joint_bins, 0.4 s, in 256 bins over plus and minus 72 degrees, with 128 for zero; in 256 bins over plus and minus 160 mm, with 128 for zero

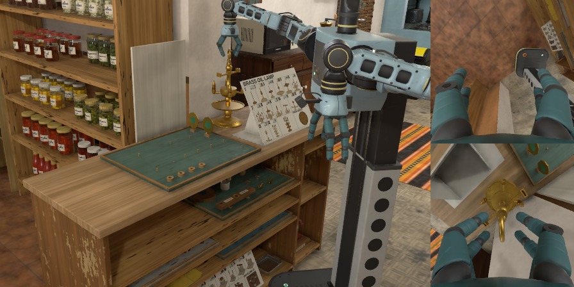R joints 45 95 -29 59 85 -105 -35, 307 -702 353, 0 0 -100, 100 1 0, 44, tips 19 -30 131, 19 30 131, -19 30 131, -19 -30 131. L joints 92 116 -73 133 -78 104 -72, 263 428 335, 0 0 -100, 0 -100 0, 112, tips 19 66 131, 19 -66 131, -19 -66 131, -19 66 131. Torso joints 783. Base. Camera 700 1420 751, -14 -92 -37, -99 15 1

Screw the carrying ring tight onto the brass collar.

128 128 128 128 128 128 128 76 128 132 128 128 124 128 128 124 128 128 132 128 128 128 128 128 128 128 128 255 128 128 128 128 128 128 128 128 128 128 128 128 128 128 128 128
